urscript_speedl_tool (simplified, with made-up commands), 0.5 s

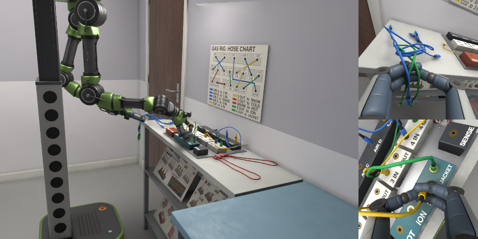R 73 436 1376, 53 84 -10, -50 21 -84, 0, tips 0 -4 127, 12 2 126, -12 1 127. L -203 443 1737, 89 40 22, 32 -19 -93, 0, tips 0 3 129, 12 -2 131, -12 -3 130. Base. Camera 1334, 1 24 97, 100 -3 0

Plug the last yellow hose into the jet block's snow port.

right: speedl(in_tool([-0.005, 0.005, 0.003, 0.00, 0.00, 0.00]), a=5)
right: rq_move(255)
right: set_thumb([0.000, 0.006, -0.005])
right: set_index([0.000, -0.003, -0.002])
right: set_middle([0.000, -0.005, -0.003])
left: speedl(in_tool([0.000, -0.001, 0.000, 0.00, 0.00, 0.00]), a=5)
left: rq_move(255)
left: set_thumb([0.000, 0.000, 0.000])
left: set_index([0.000, 0.000, 0.000])
left: set_middle([0.000, 0.000, 0.000])
set_base([0.000, 0.000, 0.000])
